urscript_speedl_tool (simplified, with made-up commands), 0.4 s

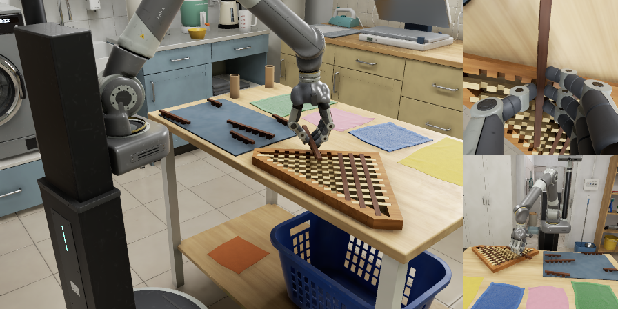R 230 529 1275, 8 100 0, 100 -8 4, 8, tips 0 -17 176, 30 14 178, 0 14 178, -30 14 178. Base. Camera 612, -1 42 91, 100 2 0

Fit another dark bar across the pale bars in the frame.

speedl(in_tool([-0.245, 0.074, 0.019, -0.01, -0.03, 0.37]), a=5)
rq_move(255)
set_thumb([0.000, 0.000, 0.000])
set_index([0.000, 0.000, 0.000])
set_middle([0.000, 0.000, 0.000])
set_ring([0.000, 0.000, 0.000])
set_base([0.000, 0.000, 0.000])
